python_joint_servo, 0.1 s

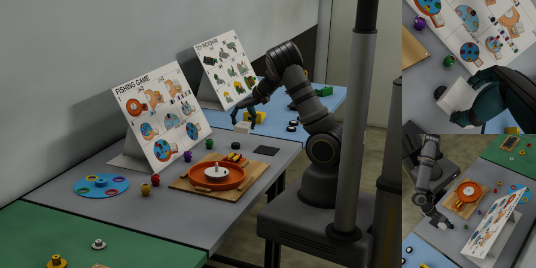R joints -6 31 -58 104 74 56 -96, 461 -234 83, 1 -1 -100, 99 16 0, 49, tips 13 8 104, 20 70 105, 5 70 105. Torso joints 439. Base. Camera -455 1361 761, 53 -77 -36, -82 -57 0
arm.servo_j([-0.105, 0.546, -1.008, 1.823, 1.285, 0.984, -1.672])
arm.gripper.move(0.049)
arm.move_thumb(0.013, 0.008, 0.104)
arm.move_index(0.020, 0.070, 0.105)
arm.move_middle(0.005, 0.070, 0.105)
torso.move(0.439)
base.move(0.000, 0.000, 0.000)

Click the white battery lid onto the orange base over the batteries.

arm.servo_j([-0.396, 0.313, -1.120, 2.057, 1.157, 0.801, -1.591])
arm.gripper.move(0.034)
arm.move_thumb(0.015, 0.036, 0.099)
arm.move_index(0.019, 0.055, 0.103)
arm.move_middle(0.005, 0.056, 0.102)
